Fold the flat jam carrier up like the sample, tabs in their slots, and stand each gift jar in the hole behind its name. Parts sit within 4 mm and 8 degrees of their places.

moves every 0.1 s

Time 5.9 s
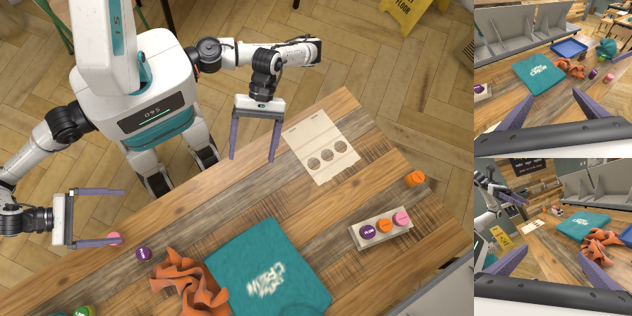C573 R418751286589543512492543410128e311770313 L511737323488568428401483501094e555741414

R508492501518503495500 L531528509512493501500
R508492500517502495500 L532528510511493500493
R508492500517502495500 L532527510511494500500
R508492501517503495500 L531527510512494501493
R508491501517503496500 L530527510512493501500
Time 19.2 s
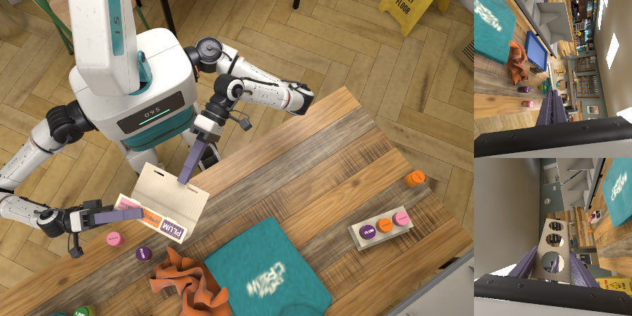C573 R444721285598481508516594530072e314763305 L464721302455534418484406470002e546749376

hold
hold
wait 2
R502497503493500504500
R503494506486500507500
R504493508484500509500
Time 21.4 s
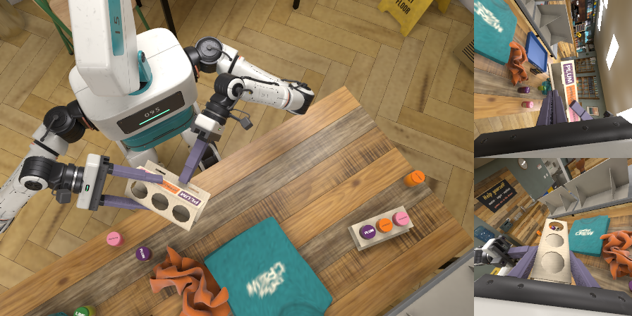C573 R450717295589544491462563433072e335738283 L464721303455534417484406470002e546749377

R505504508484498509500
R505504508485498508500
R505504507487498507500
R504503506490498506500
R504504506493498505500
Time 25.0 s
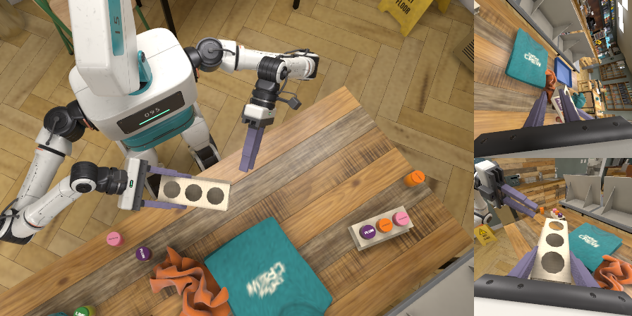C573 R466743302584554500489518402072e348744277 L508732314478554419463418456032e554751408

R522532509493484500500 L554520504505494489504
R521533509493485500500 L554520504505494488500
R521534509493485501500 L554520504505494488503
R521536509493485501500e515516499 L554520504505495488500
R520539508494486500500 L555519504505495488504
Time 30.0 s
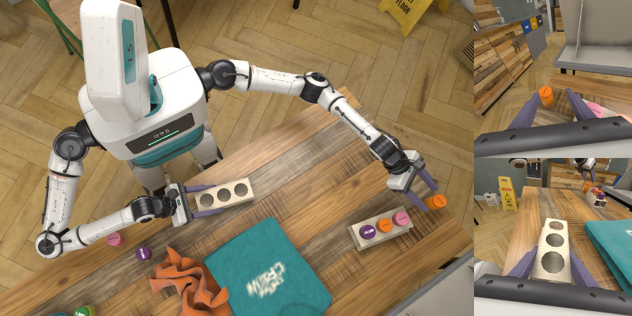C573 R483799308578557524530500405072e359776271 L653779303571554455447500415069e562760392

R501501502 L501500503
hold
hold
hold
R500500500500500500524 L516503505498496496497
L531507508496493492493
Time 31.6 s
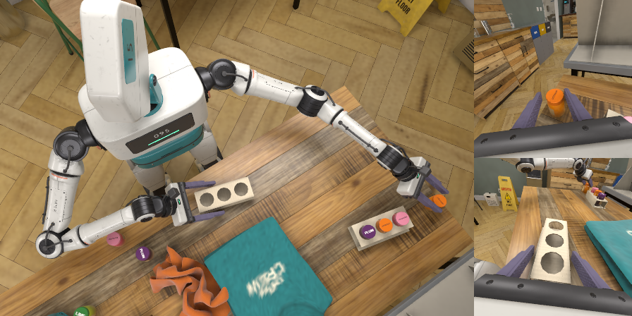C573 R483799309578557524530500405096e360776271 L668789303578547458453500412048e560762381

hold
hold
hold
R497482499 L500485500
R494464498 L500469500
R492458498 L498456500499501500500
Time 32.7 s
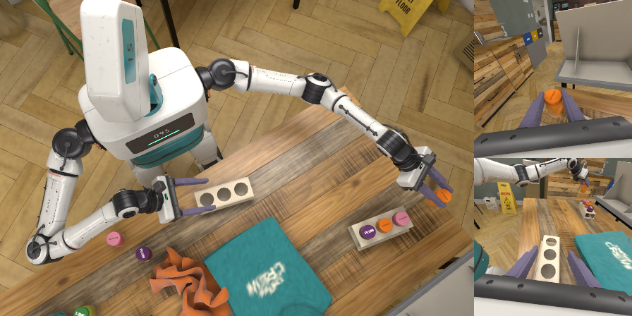C573 R478771306578558522527500404068e361762264 L654764300573547450443501418043e563756391

R497489497 L447499489499512500500
L447500489500512501500
L447500488500513501500
L447501488500513500500
L447501489500512500500
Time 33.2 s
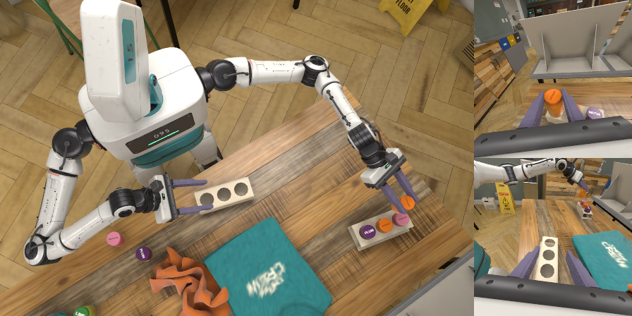C573 R477769305578559521525500403068e361760264 L625763294560547435426501433043e562755406

L446500489500512501500
L446499489500512501500
L446500490500513500500
L446500490500513500500
L447500489500512501500
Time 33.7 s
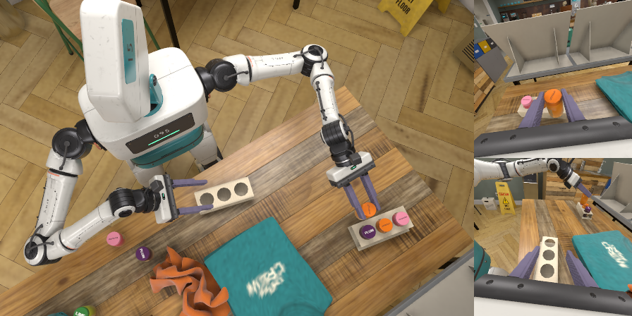C573 R477769305578559521525500403068e361760264 L595763288543547423413501451043e561751413

L447499489500512501500
L446499490499512500500
L446500490499512500500
L446500490500513501500
L448499491500512501500
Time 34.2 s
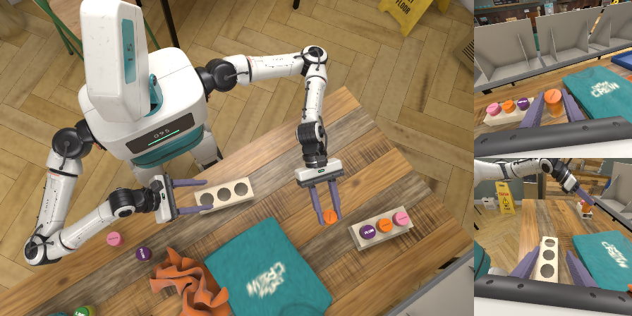C573 R477769305578559521525500403068e361760264 L565763283524547415404500472043e561753411

L450499492500511500500
L456499492500510500500
L464500494500509500500
L480500497
L494499499
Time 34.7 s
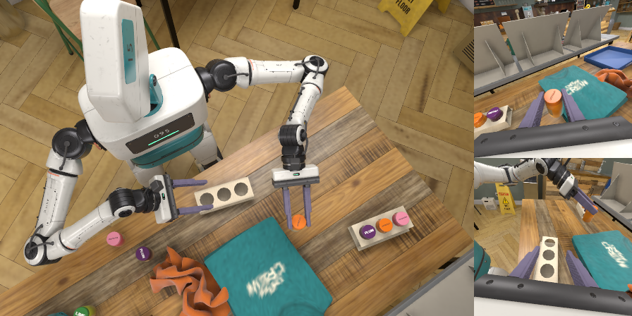C573 R477769305578559521525500403068e361760264 L544763280511547412401500488043e561756405

hold
hold
B499500500
B492500498
B480500493
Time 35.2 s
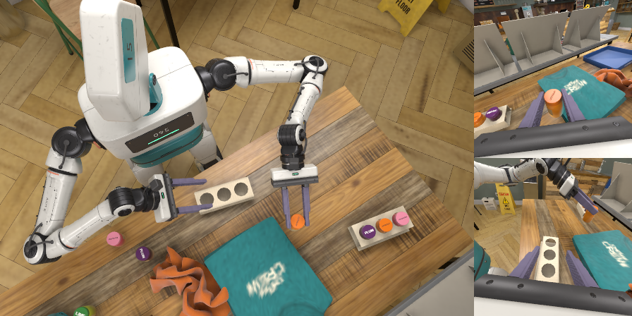C573 R476769307578559520525500403068e360760265 L543763281510547412401500489043e561756406

B466500489
B454501485
B446501483
B442501481
B442501481
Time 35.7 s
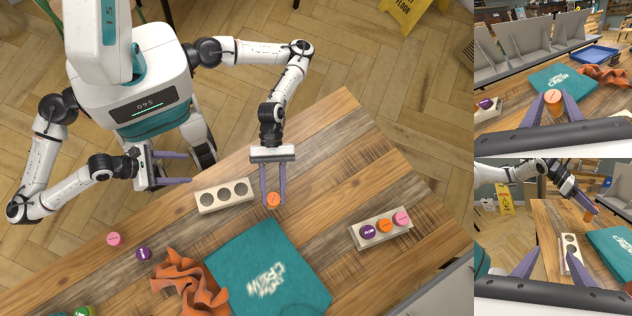C573 R459769329580559515519500402068e343760292 L524763299505547412400500495043e551756421

B446501482
B453501484
B463500488
B475500492
B489500496
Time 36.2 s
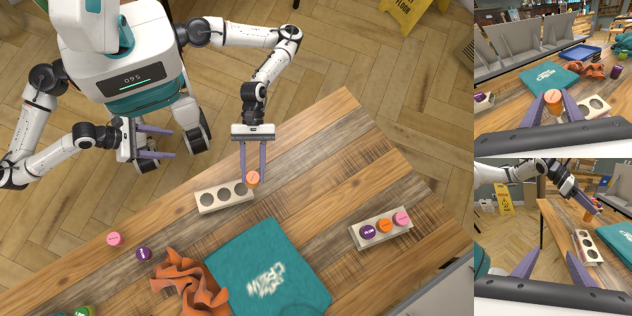C573 R447769347580559511514500401068e328760318 L511763313500547412400500500043e543756436

hold
hold
hold
hold
hold
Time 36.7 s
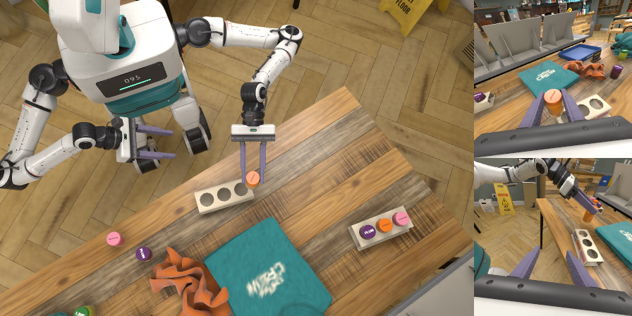C573 R447769346580559511514500401068e328760318 L511763313500547412400500500043e543756436

R487503482500505500500 L485500496500504500500
R474505463500510500500 L469501493500508500500
R468506457500512500500 L458502490500509500500
R470506457500512501500 L456504489500510500500
R470507457500511501500 L463512491500509500500
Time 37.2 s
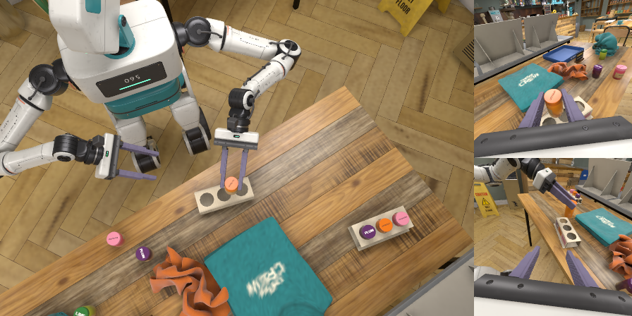C573 R433772326581559496495500400068e310758327 L492765308487547413401500515043e541762425

R470506457500512500500 L473521494499507500500
R469506458500512500500 L484525498
R469506458500512501500 L495525500
R469506458500512501500 L500524500
R469506457500512501500 L501523500
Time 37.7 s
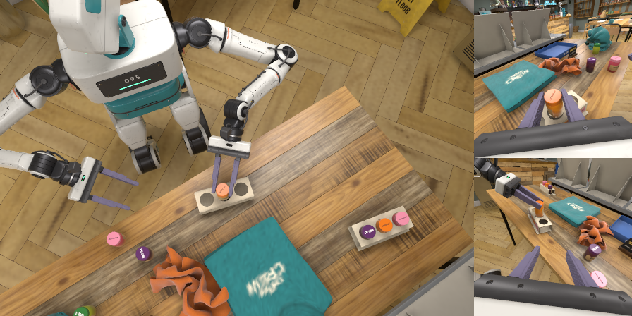C573 R416775303577560478473501404068e295753340 L487778307483547413402500519043e539768425

R469506457500512500500 L500522501
R469507458499512500500 L500521501
R470506460499511501500 L500518500
R473505463500510501500 L500514500
R478504470500509500500 L500507500
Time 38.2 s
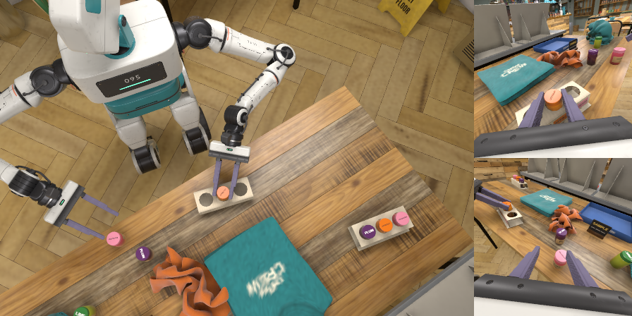C573 R400778281571560463454500411068e290749346 L487788307483547413402500519043e538772428

R483503479500507500500
R490502488
R496501495 L500500500
hold
hold
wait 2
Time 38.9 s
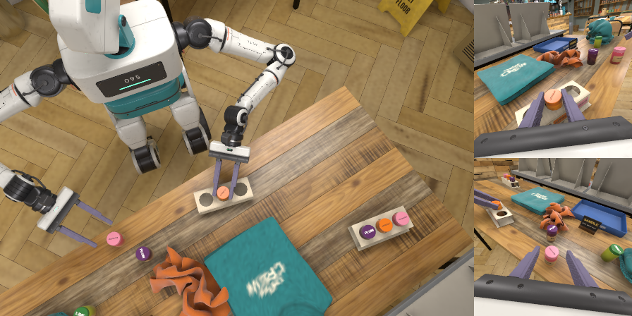C573 R396779276569560460450500414068e289748347 L487788307483547413402500519043e538772428

R509513495500501500495 L500500500500501500513
R518525492500501500492e513515485
R518525492500500500500e513515486
R513517494e510511490
R507510498
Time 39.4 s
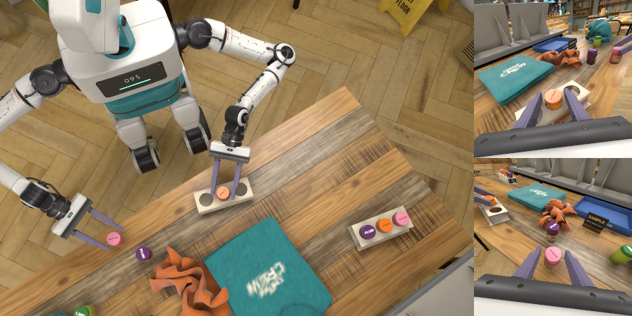C573 R403789273569560460449500414060e294754342 L487789307482547413402500520056e538771428

hold
R499500500
R499500500500500500473
hold
hold
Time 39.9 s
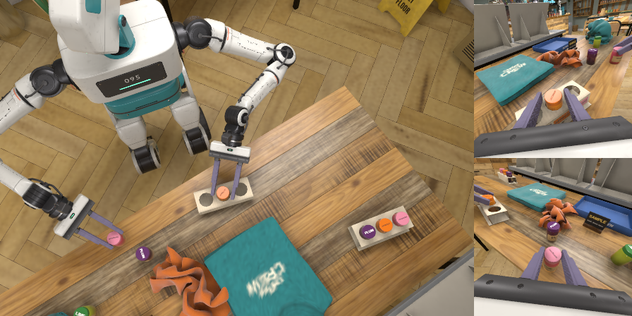C573 R403789273569560460449500414043e294755342 L487789307482547413402500520056e538771428

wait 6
L501500499
hold
hold
hold
R500484500 L502481512
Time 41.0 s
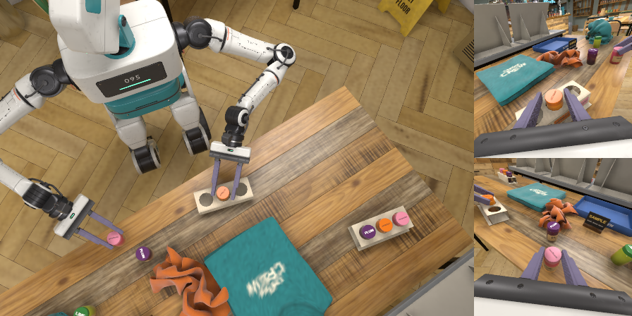C573 R403789273569560460449500414043e294755342 L487788307482547414402500520056e538771428

R501467500 L507463524501499500503
R506454503500499500500 L517461528502497500500
R515454507500497500500 L527467526502496500505
R530465514500493500500 L536473524503495500500
R543479521500490500500 L541477522504494500503
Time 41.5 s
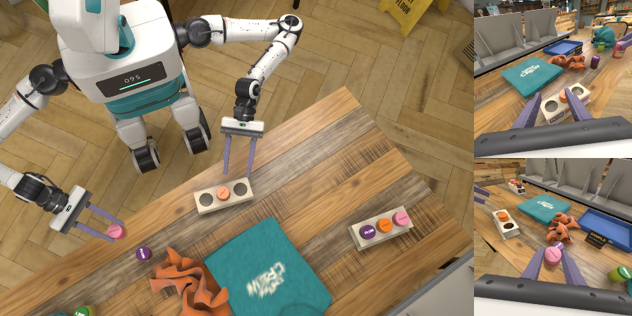C573 R413768277571561465456500410043e300754334 L501769322489550414401500513064e543753443

R549491524499489499500 L543479521504493500500
R550497525499489499500e533506477 L543480522504493499503
R550499526500489499500e535504478 L541480521504493499500
R550499526500488499500 L539482519503494500500
R550499525500488500500 L532485516503495500500
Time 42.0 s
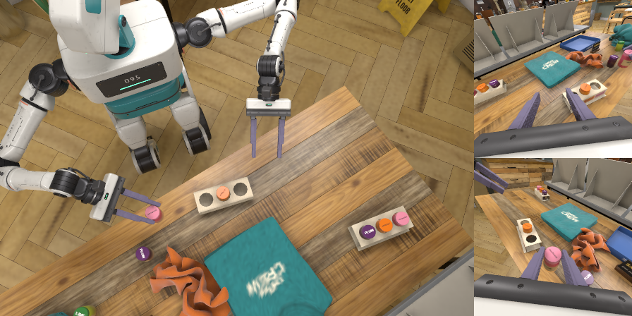C573 R441767291578560482477500403043e320757321 L524758333500556417400500500067e539735460

R550498525500489500500 L524488512502496500500
R549499525500489499500 L513494507501497500500
R547499524500489499500
R540499520500491499500 L500500500
R530498515500494499500
